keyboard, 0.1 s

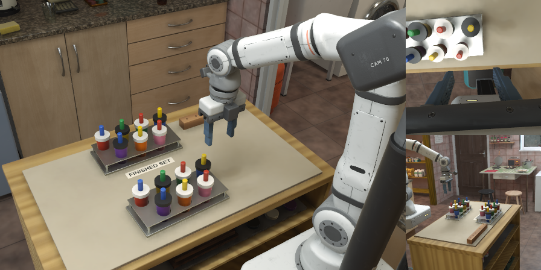R 74 681 891, 0 100 1, 82 0 57, 60. Base. Camera 1815, 3 61 79, 100 -5 0

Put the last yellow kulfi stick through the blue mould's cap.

esc
